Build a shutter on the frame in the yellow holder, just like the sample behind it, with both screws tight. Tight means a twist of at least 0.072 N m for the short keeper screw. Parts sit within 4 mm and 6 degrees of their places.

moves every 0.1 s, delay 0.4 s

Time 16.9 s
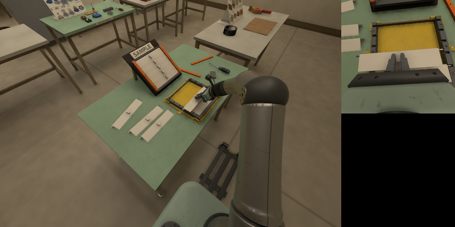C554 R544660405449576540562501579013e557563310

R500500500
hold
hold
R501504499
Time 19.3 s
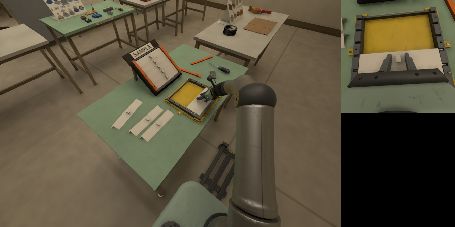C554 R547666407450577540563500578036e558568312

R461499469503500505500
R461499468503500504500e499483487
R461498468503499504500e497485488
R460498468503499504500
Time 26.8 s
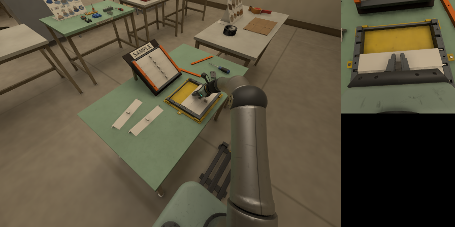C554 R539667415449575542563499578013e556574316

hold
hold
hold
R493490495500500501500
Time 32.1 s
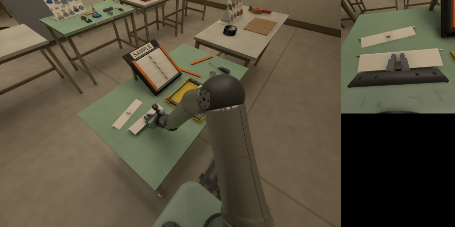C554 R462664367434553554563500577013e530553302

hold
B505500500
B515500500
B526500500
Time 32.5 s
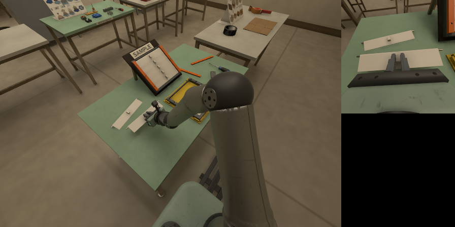C554 R462661367434553554563500577013e530552301

B537501500
B546501499
B553501499
B558501499
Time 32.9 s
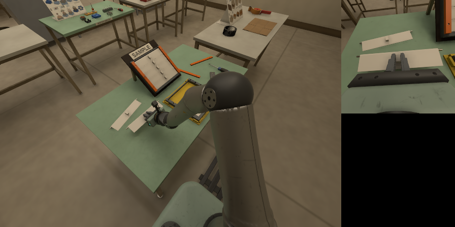C554 R462661367434553554563500577013e530552301

B562501500
B564502500
B564501499
R500500500 B562501499
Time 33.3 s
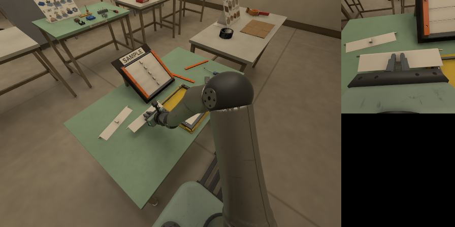C554 R462661367434553554563500577013e530552301

B559501500
B554501500
B547501499
B539501499
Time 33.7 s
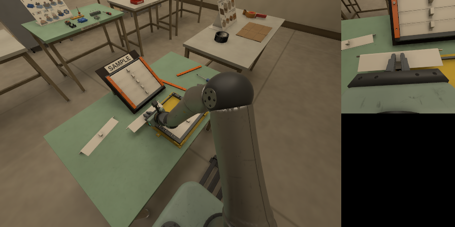C554 R462661367434552554563500577013e530552301

B529501500
B519500500
B508500500
hold
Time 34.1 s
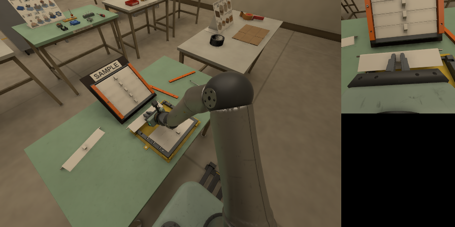C554 R462661367434553554563500577013e530552301

hold
hold
hold
hold
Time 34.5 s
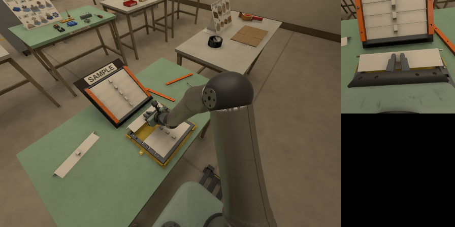C554 R462661367434553554563500577013e530552301

R508498494499500498500
R516497488497500496500
R519496485494500493500
R520498485491499489500
R519499485491499489500
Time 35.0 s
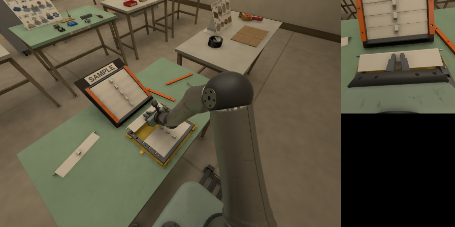C554 R462661367434553554563500577013e530552301

R517501487492500491500
R513504491495500494500
R509506494
R505505496
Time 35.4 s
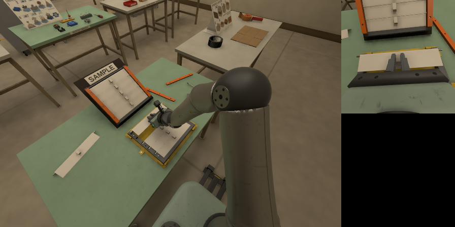C554 R471660361442566547563500578013e536543294

hold
hold
hold
hold
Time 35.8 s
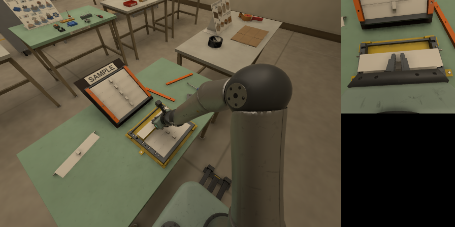C554 R476662357447573543563500578013e537542293

R499504500
R499508499
R499508499
R500508500
R500508500
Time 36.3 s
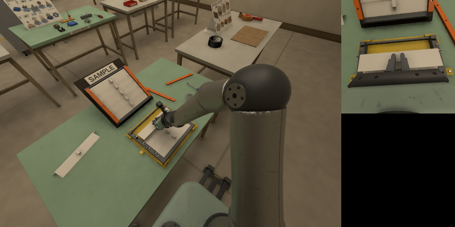C554 R476663356447573543563500578013e537543294

R500508500
hold
hold
hold
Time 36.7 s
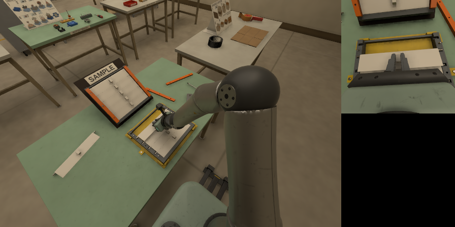C554 R476666356447573543563500578013e535544295

R500500500500500500523
hold
hold
hold
hold
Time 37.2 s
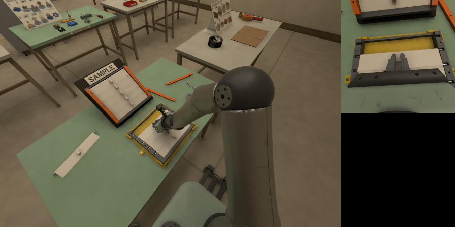C554 R476667356447573543563500578013e534546296

hold
R500489500
R500477500
R501474500
R500478500
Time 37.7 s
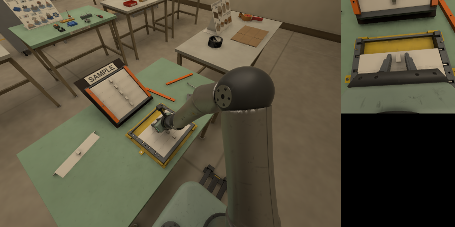C554 R476667356447573543563500578036e534546296

R499487500
hold
hold
hold
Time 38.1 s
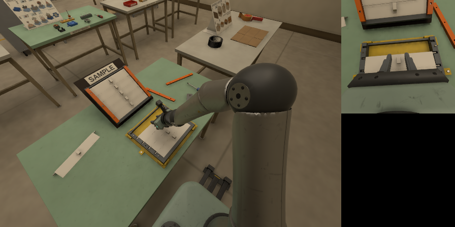C554 R476657356447573543563500578036e539540291

hold
R499501499500499500500
R494502496499498500500
R488504493497498499500
R482505489496497498500e491503502
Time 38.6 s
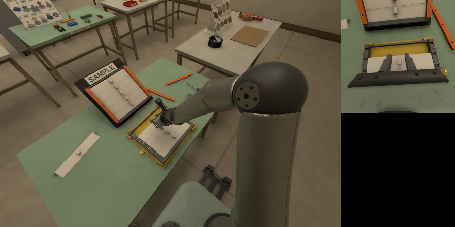C554 R476656356447573543563500578036e540539290

R477507485496495498500e487503502
R473508483495495497500e486505503
R471510482495495496500e485506504
R468510480496495495500e483507505
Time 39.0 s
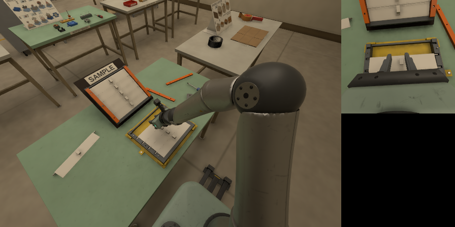C554 R473657354446574540561501579036e540540291

R465509481497495494500e480507504
R463508482499496495500e478509503
R460506483502497496500e477509502
R459504484504498496500e475509501
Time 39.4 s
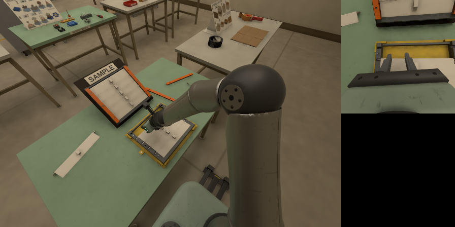C554 R460662346447580530554504584036e531543293

R455499487505499498500e474509499
R451496488507499501500e475511499
R448492488508499505500e475511498
R446488486508500508500e476510497
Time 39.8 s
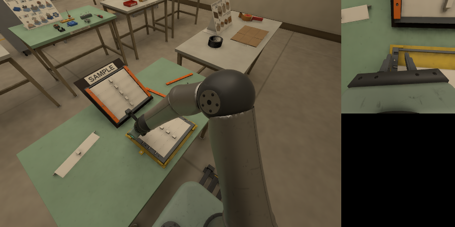C554 R443665338452583527549500587036e521547294

R445484483508500510500e477510496
R445481481507499512500e478510496
R448479479506499513500e480509496
R452479477505498514500e482509496
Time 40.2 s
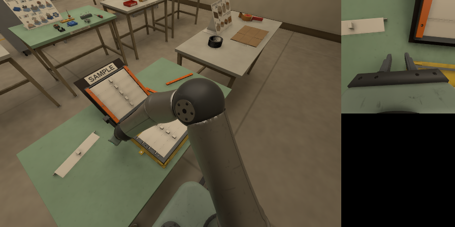C554 R421663332449578535548492587036e509552293

R458481477503498514500e485508496
R464482478502498512500e487507496
R471485480501497510500e490505496
R479488485500498508500e493504497
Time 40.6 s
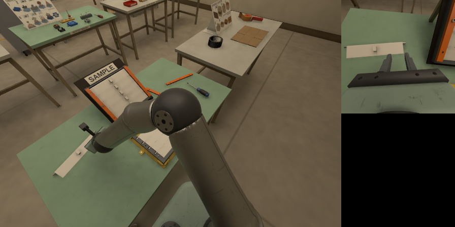C554 R399655325437566541549492587036e502555291

R487492490500499505500e496503499
R494496495500499503500e498502500
Re500501501
hold
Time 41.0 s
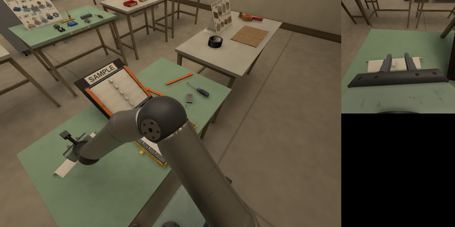C554 R383647315425552541547498588036e495557288

hold
hold
R501513500
R501526500
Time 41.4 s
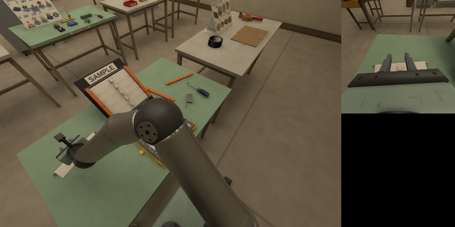C554 R379645312422548540545500589036e494558288

R500532501
R500531501501500500500
R501526500
R501518499
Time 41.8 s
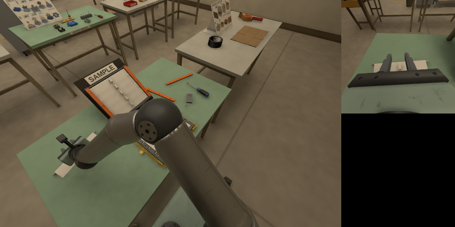C554 R380649312422548540545500589036e494560289

R500509500
hold
hold
hold
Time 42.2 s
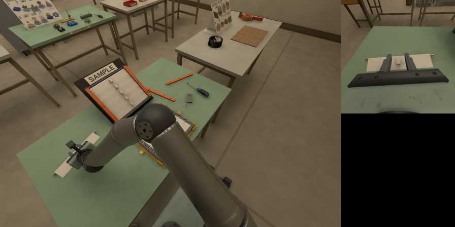C554 R380662312422547540545500589036e491571295

hold
R496511500e494507499
R492521501
R491522503
R494517503
